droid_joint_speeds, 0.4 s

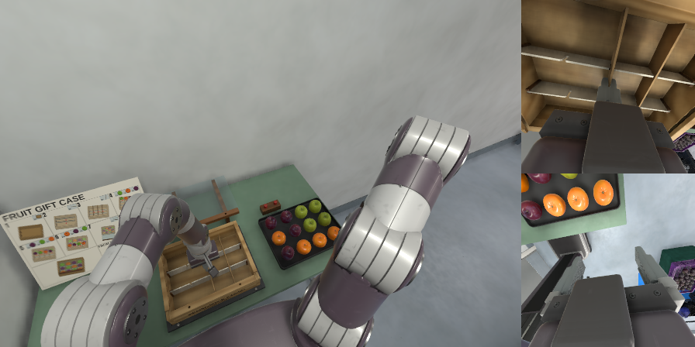R joints 60 22 28 103 0 27 -60, 239 -500 208, 0 0 -100, 0 -100 0, 94. L joints -28 52 31 82 0 16 28, 408 4 44, 0 0 -100, 0 -100 0, 2. Torso joints 812. Base. Camera 16 -34 889, 63 -28 -72, -40 -92 0

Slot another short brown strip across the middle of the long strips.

[0.00, 0.00, 0.00, 0.00, 0.00, 0.00, 0.00, 0.00, 0.00, 0.06, 0.01, -0.04, -0.02, -0.04, 0.02, 0.75, 0.000, 0.000, 0.000, 0.000]
